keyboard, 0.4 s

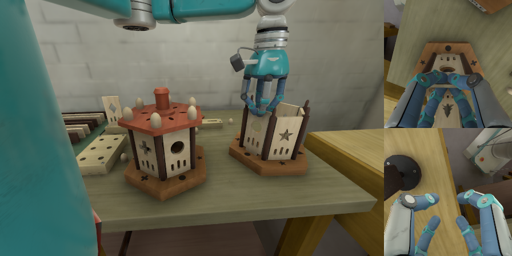R 429 19 -115, 0 100 -1, -58 1 82, 39, tips 0 -26 123, 26 0 123, 0 26 123, -26 0 123. L 156 114 338, 2 100 -1, -97 2 23, 5, tips 0 9 122, 10 0 122, 0 -9 123, -10 0 123. Base. Head 52 24. Camera 254, -1 42 91, 100 2 0

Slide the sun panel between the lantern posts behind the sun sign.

R> x1 L> a3 f7 s2 l1 x5
